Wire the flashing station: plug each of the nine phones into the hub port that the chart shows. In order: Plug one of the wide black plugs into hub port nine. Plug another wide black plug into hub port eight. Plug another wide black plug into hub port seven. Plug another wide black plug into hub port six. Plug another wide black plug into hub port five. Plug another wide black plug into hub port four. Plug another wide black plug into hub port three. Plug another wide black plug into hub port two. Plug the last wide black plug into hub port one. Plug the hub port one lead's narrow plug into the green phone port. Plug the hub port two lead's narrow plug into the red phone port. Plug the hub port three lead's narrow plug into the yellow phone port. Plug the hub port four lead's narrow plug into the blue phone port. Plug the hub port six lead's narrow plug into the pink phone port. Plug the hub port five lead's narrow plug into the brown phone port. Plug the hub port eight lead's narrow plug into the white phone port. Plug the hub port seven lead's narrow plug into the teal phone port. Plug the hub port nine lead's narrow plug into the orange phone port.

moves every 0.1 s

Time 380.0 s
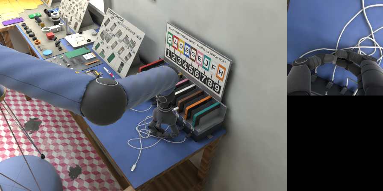C541 R525746465503600501413502549002t500486659i515509658m485513661e472611381

hold
hold
Rt500509494
hold
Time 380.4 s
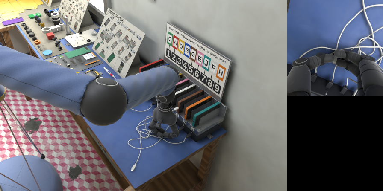C541 R525746465503600501413503548001t500487659i515506657m485513661e472611381

hold
R498499500
R498498500
hold
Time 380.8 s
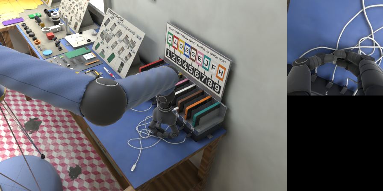C541 R525746465503600501413503548001t500487659i515506657m485513661e472611381

hold
R500498501
R501497501e503497504
R502497503
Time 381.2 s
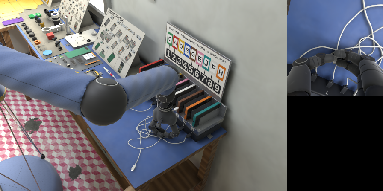C541 R525745465503600501413502548000t500487659i515506657m485514662e472611381

R504497504
R505498504
R506498503
R504499503
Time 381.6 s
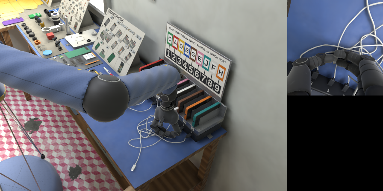C541 R528745467503600501413502548000t500488658i515506657m485514662e473610383

R503499503
hold
hold
hold
Rt500507496m500490494
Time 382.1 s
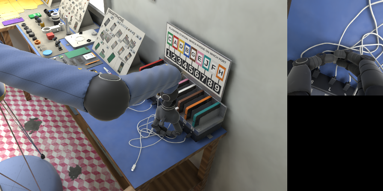C541 R529745467503600501412502548000t500488658i515506657m485514662e473610384

Rt500501498i500505501m500496496
Rt500494501i500511503m500502498
Rt500492501i500512503m500504498
Rt500492501i500511502m500505499
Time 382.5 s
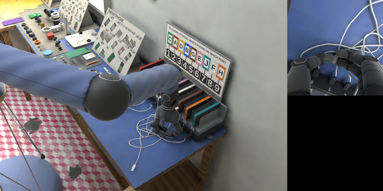C541 R529745467503600501412503548008t500484658i515514659m485515660e473610384

Ri500508502m500505500
Rt500499500i500506502
Ri500505502m500502500
hold
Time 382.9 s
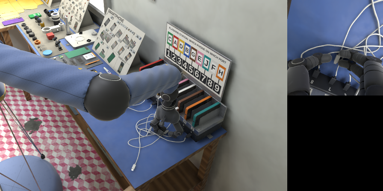C541 R529745467503600501413503548018t500480659i515520660m485520660e473610384

Ri500503501
Ri500502501
hold
Ri500501501
Ri500501502m500499500
Ri500500502
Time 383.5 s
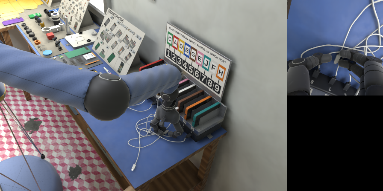C541 R529745467503600501413502548018t500480659i515520660m485520660e473610384

R498497500
R499495500
R499495501500502500500
R498496502500504500500
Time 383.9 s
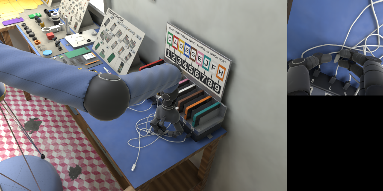C541 R529744467503600501413502549017t500480659i515520661m485519660e473610384

R496498503500506501500i500499499m500499501
R495499504500507505500
R495501504500509506500
R496502504499512504500i500499499
